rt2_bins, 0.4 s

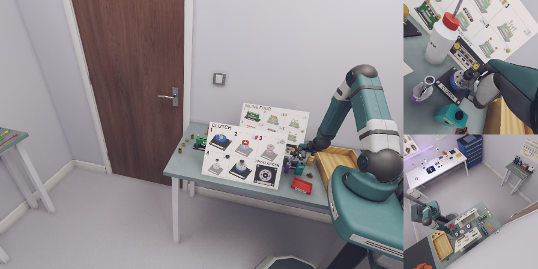R 211 -429 66, 1 0 -100, 29 -96 0, 0, tips 18 44 105, 20 55 110, 7 45 64. Base. Camera 416 718 859, 29 -78 -55, -92 -38 6

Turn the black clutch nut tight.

0 136 83 128 129 128 126 255 129 133 126 128 124 126 128 128 126 129 128 129
